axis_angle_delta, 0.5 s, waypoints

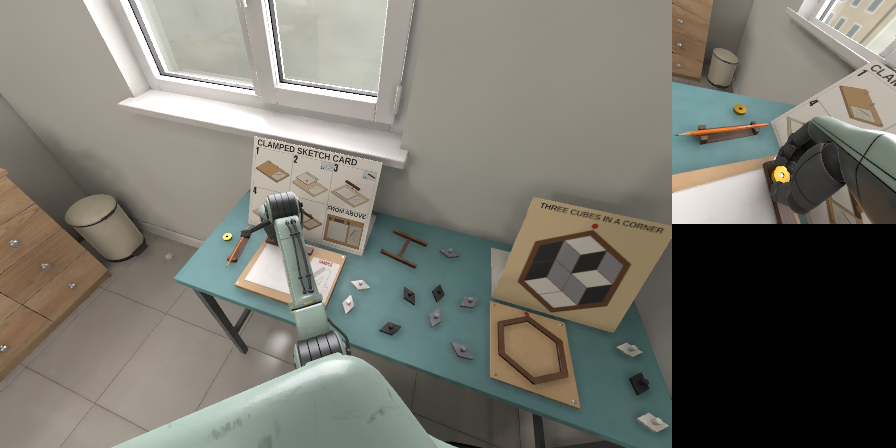R 93 681 803, -1 0 -100, -5 100 0, 20, tips 19 36 148, 31 75 150, 8 76 149, -13 50 68. Base. Head 68 48. Camera 59 73 1500, 25 62 -74, 93 -37 0

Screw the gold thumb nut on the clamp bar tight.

position: 0.0 0.1 0.1; rotation: -0.01 -0.01 -1.00 42.5; gripper: 0.6; thumb: 0.2 1.0 -0.2; index: -0.1 -0.4 -0.1; middle: 0.0 -0.4 -0.1; ring: 0.0 0.1 -0.1
base: 0.0 0.0 0.0
